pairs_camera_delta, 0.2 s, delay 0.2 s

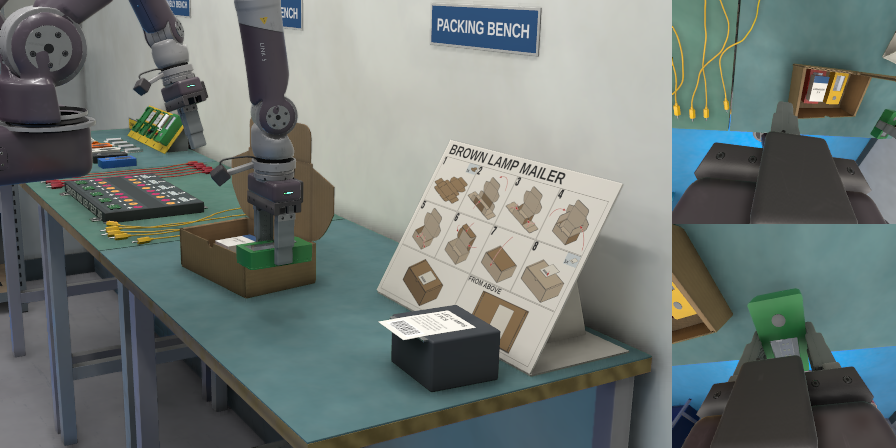R -100 44 1531, -2 96 27, 52 24 -82, 56. L -279 -166 1912, 28 95 12, 53 -4 -85, 0. Base. Camera 546, 0 -97 -25

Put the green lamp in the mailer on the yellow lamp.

R: position x=-20 y=-26 z=+101 rotation rx=-0.9 ry=-2.5 rz=-1.1 grip=-3 | L: position x=+0 y=+0 z=+1 | base forward=+0 left=+0 turn_left=+0.0
